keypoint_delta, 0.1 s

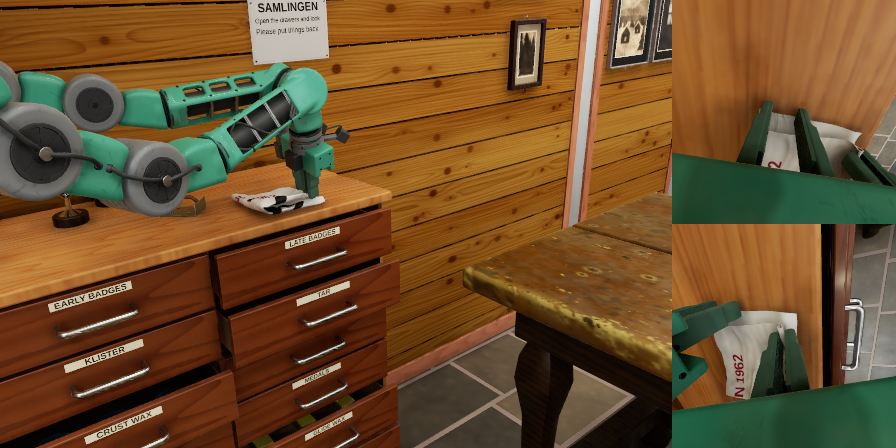R -70 342 1119, 0 94 35, 65 26 -71, 6. L -90 357 1215, 12 99 7, 47 0 -88, 29. Base. Camera 1309, -2 34 94, 100 5 0

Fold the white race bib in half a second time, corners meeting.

R503500499504502498496499506 L500501500501500496497500504 B500500500
